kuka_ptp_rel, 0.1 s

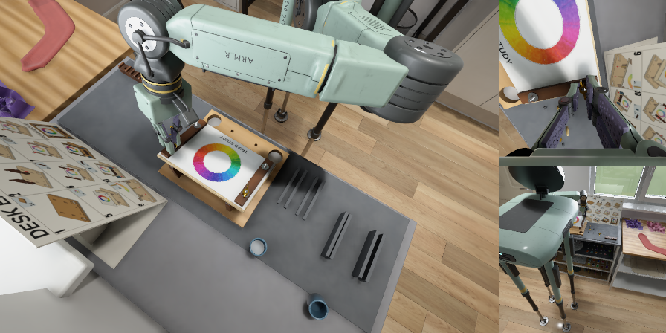R joints -47 109 79 116 83 87 -150, 692 -100 915, 26 1 -97, 95 -20 25, 11. Torso joints 592. Base. Camera 807 169 1375, -34 -18 -92, -57 82 5

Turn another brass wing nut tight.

PTP_REL {A1 -0.15, A2 -0.31, A3 -0.40, A4 0.41, A5 0.52, A6 0.19, A7 11.47}
GRIP(0.0)
